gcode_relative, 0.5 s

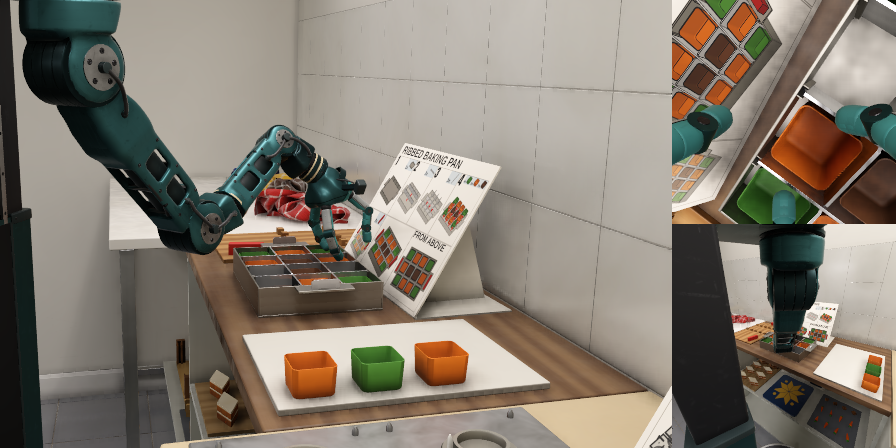R 384 488 79, 28 13 -95, -86 -41 -31, 82, tips 0 -49 153, 42 25 152, -43 25 152. Base. Camera 608 -1002 424, -16 97 -20, 99 16 2

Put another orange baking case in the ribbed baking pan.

G91 G1 X0.6 Y-5.3 Z10.3 A0.0 B0.0 C-0.5 S82.0
